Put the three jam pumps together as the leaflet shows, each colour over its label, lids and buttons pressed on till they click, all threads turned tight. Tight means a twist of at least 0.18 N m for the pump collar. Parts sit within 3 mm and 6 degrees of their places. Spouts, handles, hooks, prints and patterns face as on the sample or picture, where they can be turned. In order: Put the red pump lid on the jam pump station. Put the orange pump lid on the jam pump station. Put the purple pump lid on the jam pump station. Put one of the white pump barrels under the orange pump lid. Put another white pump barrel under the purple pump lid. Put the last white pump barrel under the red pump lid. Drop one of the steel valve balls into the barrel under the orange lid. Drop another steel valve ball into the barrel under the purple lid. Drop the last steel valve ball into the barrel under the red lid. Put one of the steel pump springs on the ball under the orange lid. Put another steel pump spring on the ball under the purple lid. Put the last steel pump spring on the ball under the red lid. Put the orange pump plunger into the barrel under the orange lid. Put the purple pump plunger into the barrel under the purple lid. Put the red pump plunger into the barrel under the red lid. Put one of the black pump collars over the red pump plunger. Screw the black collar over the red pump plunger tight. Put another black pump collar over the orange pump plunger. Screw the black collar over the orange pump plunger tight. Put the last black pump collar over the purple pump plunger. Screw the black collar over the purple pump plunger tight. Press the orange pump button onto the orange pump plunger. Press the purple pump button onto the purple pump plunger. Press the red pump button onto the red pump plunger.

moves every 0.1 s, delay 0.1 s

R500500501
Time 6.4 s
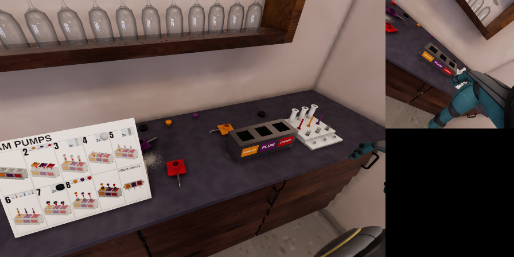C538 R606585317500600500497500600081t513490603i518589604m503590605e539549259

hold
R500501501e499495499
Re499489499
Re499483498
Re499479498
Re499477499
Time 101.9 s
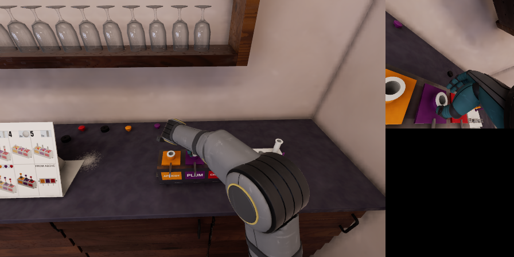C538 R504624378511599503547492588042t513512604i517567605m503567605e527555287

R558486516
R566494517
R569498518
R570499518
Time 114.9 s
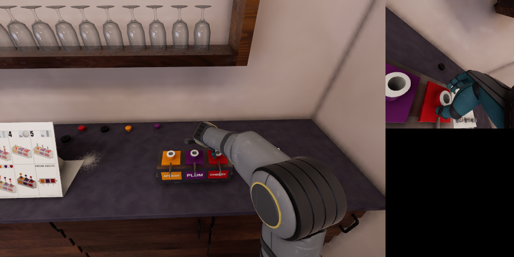C538 R526630378512599502547492588042t513512604i518567605m503567605e533553284

Rt500501500
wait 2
R501489500t500505500i500496500m500496500
R505479498500502500500i500495500
R517471494500506501500m500496500
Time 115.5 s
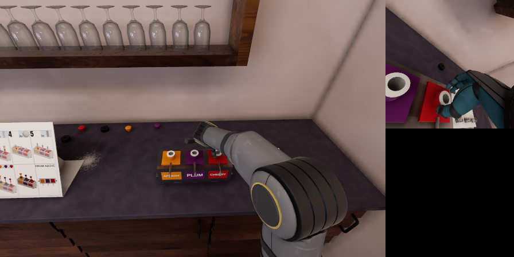C538 R526627378512599502547492588035t513516604i518563605m503564605e533553283

R532470488499510502500t500504500i500496500m500496500
R549478482499513503500i500496500m500496500
R560488477499515504500t500503500m500496500
R566499475500516504500i500499500m500500501
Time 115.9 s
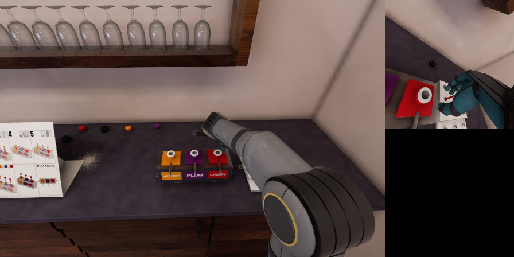C538 R538620373509600500558494581027t513519604i518558605m503559605e536551276

R567508474500516504500t500507499i500497500m500499500
R562523476500517504500t500501500i500501500m500501500
R555538479500517504500t500504500i500498500m500498500
R543553484500517503500t500498500i500501500
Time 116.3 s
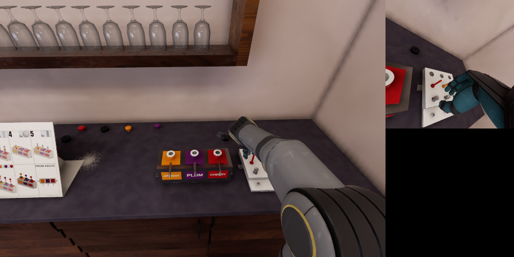C538 R558625365504600500572497570023t513523604i518557605m503559605e538550272

R534561487501516503500t500498500
R525560490501514503500
R519554492501512503500
R514541494500509502500
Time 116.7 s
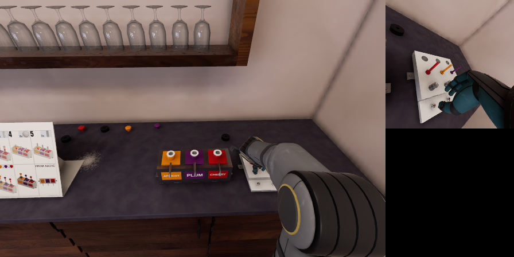C538 R567644361501600500582499557024t513521604i518557605m503557605e539552280

R510530496500507501500
R506517498
hold
hold
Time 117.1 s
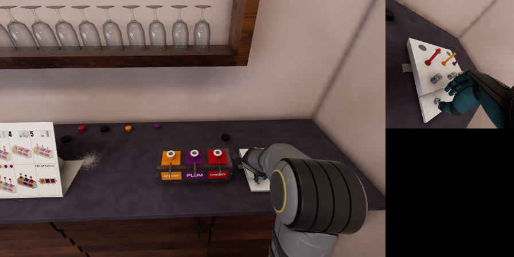C538 R569651360500600500585500552024t513521604i518558605m503557605e539553285

hold
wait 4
R500509501
R500517501e504505511
R500523501e503506515
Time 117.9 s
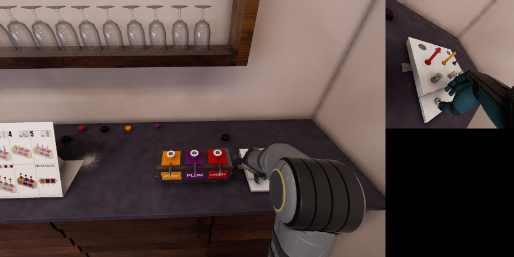C538 R569652360500600500585500552024t513521604i518558605m503557605e540554287

R501521501
R500514500
R501507500
hold
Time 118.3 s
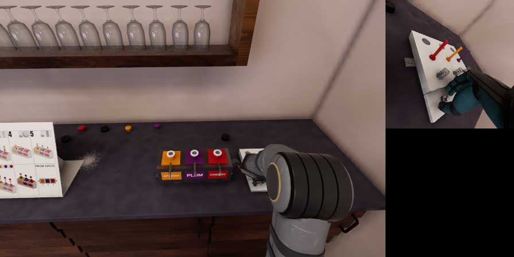C538 R569658360500600500585500552024t513521604i518557605m503557605e540555290

Rt500502500i500499500m500497500
R500501501t500504500i500497500m500495500
Rm500495500
Rt500504500i500497500m500495500
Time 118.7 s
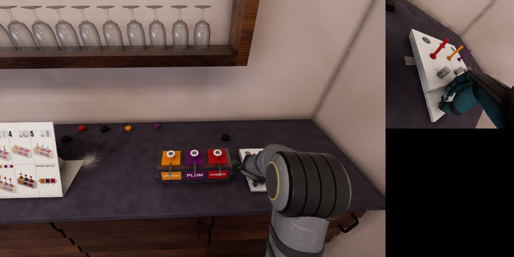C538 R569659360500600500585500552019t513523604i518555605m503554605e540555290

Rt500504500i500497500m500495500
Ri500497500m500495500
Rt500504500i500497500m500495500
Rt500504500i500497500m500500499
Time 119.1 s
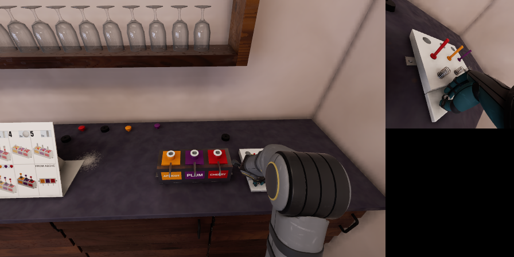C538 R569659360500600500585500552011t513527604i518552605m503549605e540555290

Rt500502500i500497500
Rt500499500i500496501m500501500
hold
Ri500495500
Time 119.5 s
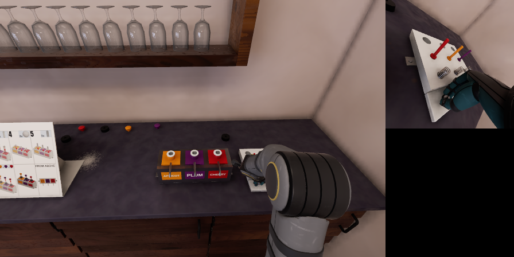C538 R569659360500600500585500552009t513527604i518548606m503550605e540555290

Rt500505499i500498498m500499499
Rt501509498i500496498m500498499
hold
Rt501506499
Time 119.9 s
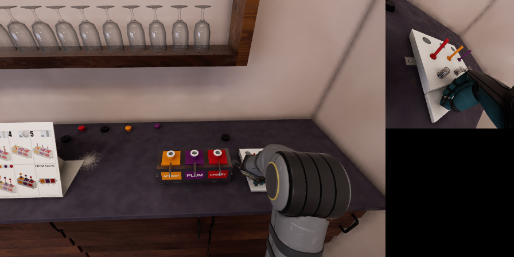C538 R569659360500600500585500552007t513529604i518547605m503549605e540555290

Rt500503499i499497499
Rt500504499
Rm500498499
Rt500504499
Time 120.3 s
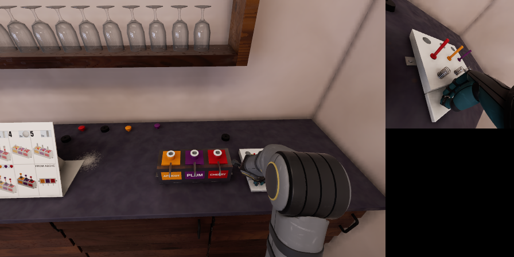C538 R569659360500600500585500552006t513529604i517547605m503549605e540555290

hold
R501499500
R500491500i500497499
R498480501500499500500
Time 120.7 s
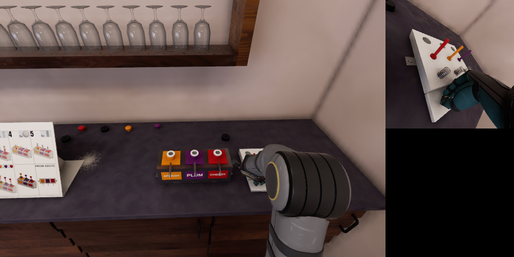C538 R569658360500600500585500552006t513529604i517547605m503549605e540555290

R492464502500498500500i500498499
R487451503500496500500
R481441504500495500500
R477437504500494501500
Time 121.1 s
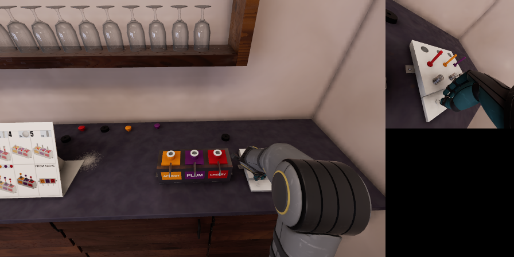C538 R566645361500600500584499555006t513529604i517547605m503549605e540552281

R468439505500493501500
R460445507500493501500i500497499
R449459509500493500500i500498499
R441472511499493500500i500497499
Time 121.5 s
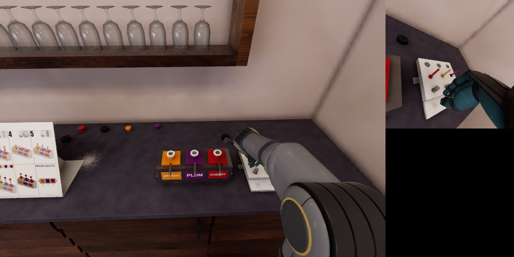C538 R555628363500600501579500561006t513529604i518547605m503549605e538550273

R434485511499493500500i500498500
R431494512500493500500
R430498512500493500500
R430500512500494500500
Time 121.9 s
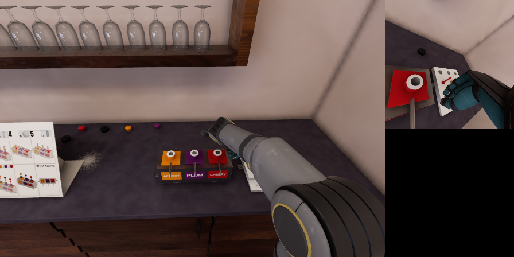C538 R534624367500600500575500567006t513529604i518547605m503549605e536551276

R430500512500494501500t500506498i500497498m500497499
R430500512500494501500i500496498
R430500512500494501500
R430500512500493500500m501497499
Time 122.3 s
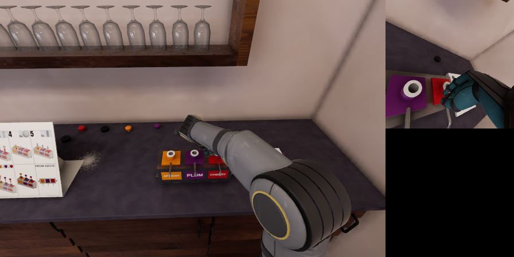C538 R512624371500600500570500571005t513530604i518546605m503549605e531553284

R430500512500493500500
R432500512500494500500
R439500511500495500500
R447500509500495501500
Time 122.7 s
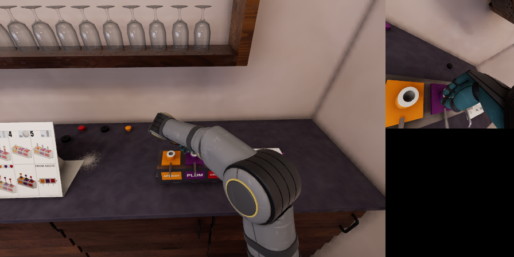C538 R490624375501600500565500576005t513530604i518546605m504549605e523559294

R460500507
R472500505501497501500
R485500503
Rt499504499i499499500
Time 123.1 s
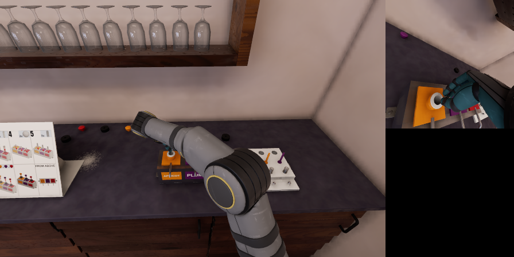C538 R479624376500600500563500578005t513530604i518546605m504549605e518563298

hold
Rt500504499
hold
R501499500
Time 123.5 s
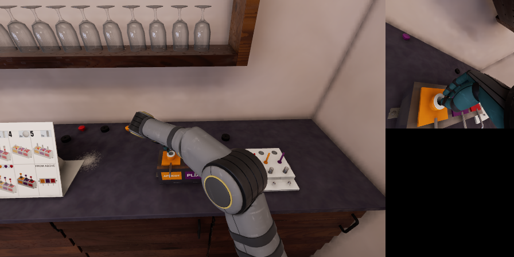C538 R479624377500600500562500578006t512529604i517547605m504549605e518564298

hold
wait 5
R501504501
R501508501
R501511501
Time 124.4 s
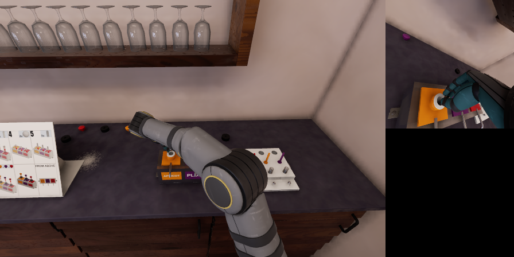C538 R479624377500600500562500578006t512529604i517547605m504549605e518564298

R501510501
R501507500
hold
R501501500
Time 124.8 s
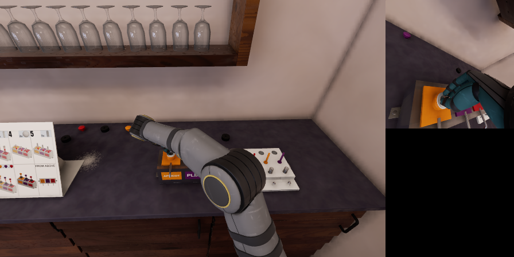C538 R479627377500600500562500578006t512529604i517547605m504549605e517564298

hold
hold
Rt500502499m500498499
Rt500501500i500499500m500499500
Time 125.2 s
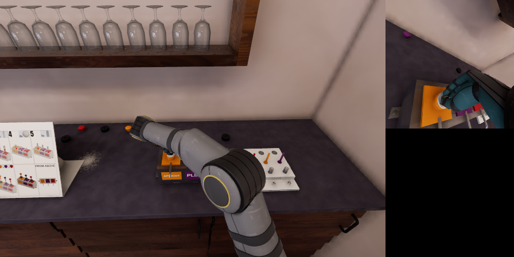C538 R479628377500600500562500578006t512529604i517547605m504549605e517564299

Rt500499500i500501500m500501500
Rt500498500i500502500m500502500
Rt500498500i500503500m500503500
Rt500497500i500504500m500503500
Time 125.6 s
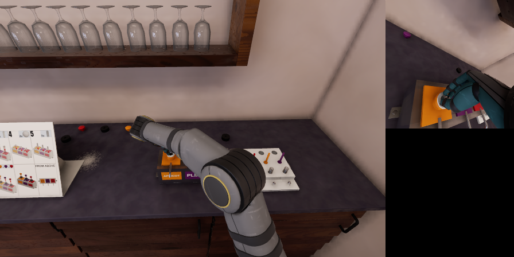C538 R479628377500600500562500578010t512527604i517548605m504551605e517564299

Rt500494500i500507500m500505500
Rt500494500
Rt500496500m500502500
Rt501500500
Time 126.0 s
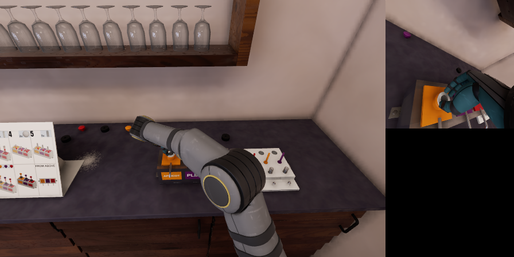C538 R479628377500600500562500578021t512522604i518555605m504555605e517564299

hold
hold
Rt500501500
R501498500t500498500i500502500m500502500
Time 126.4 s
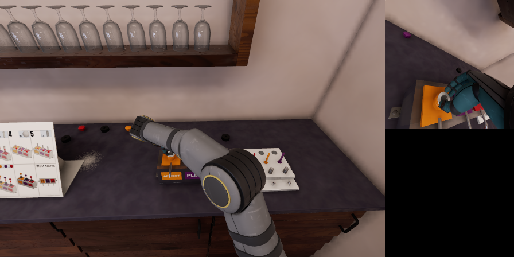C538 R479628377500600500562500578020t513523604i518555605m504555605e517564299

R503490500
R507481500500501500500i500502500m500502500
R522476498500502500500
R539477495500504500500
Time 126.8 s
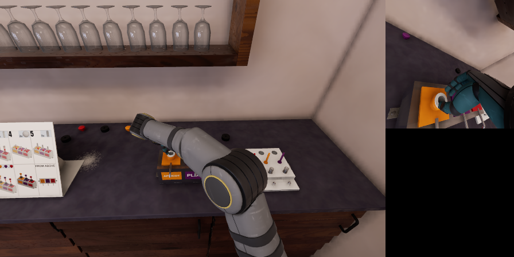C538 R480623377500600500563500578024t513521604i518557605m504557605e519563297

R556483492500505500500
R567490490500506500500
R573496490499506500500
R575499490499506500500
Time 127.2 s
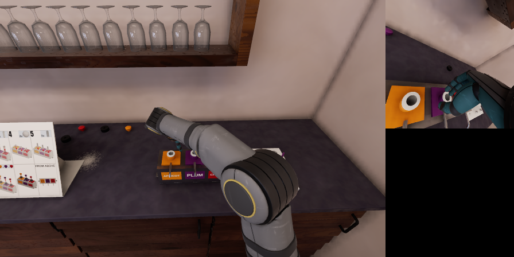C538 R499619374500600501567500574024t513521604i518557605m504557605e527556289

R576500489499506500500
R575500489500505500500
R575500489500506500500
R575500489500506499500
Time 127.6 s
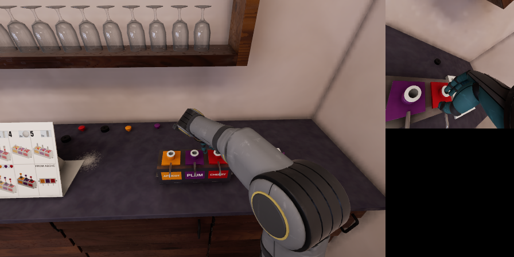C538 R522619370499600500571500570024t513521604i518557605m504557605e533552279

R575500489500506499500
R575499490500506500500
R576499490500506500500
R576500490499506500500
